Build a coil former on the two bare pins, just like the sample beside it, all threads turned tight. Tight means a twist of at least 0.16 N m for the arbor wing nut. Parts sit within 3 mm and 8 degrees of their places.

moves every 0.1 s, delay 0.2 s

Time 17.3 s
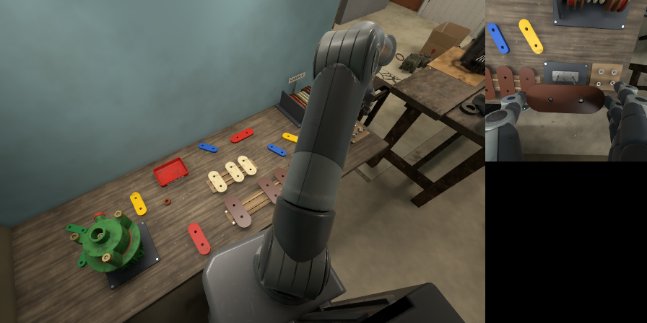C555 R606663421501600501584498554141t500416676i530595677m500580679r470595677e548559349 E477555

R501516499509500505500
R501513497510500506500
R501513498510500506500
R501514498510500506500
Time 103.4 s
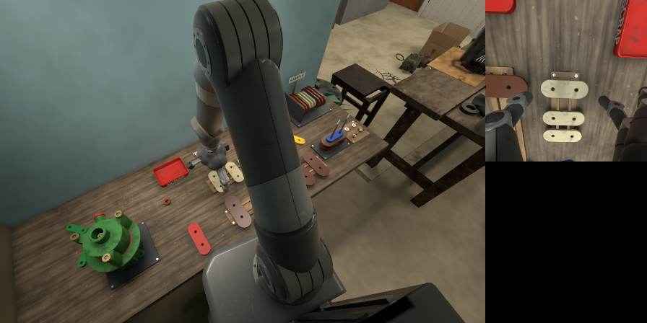C555 R473693372499600501447499585124t500425676i530625657m500572678r470624657e497539327 E477555

R500521501
R500519500
R500516499
R500512500
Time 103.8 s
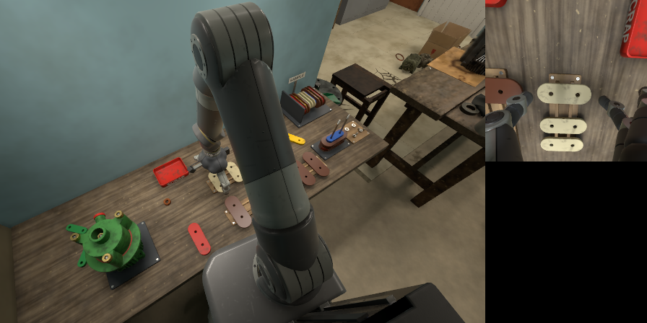C555 R473699372499600500447499585123t500426676i530625657m500572678r470624657e495543331 E477555

R500506500
hold
hold
hold
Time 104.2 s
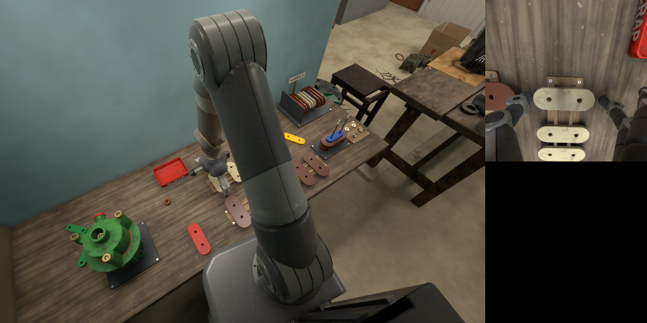C555 R473705372499600501447499585123t500426676i530625657m500572678r470624657e494546335 E477555

Rt500504500m500495500
Rt500505500
R500500500m500494500
Rt500503500m500494500
Rt500502500m500494500
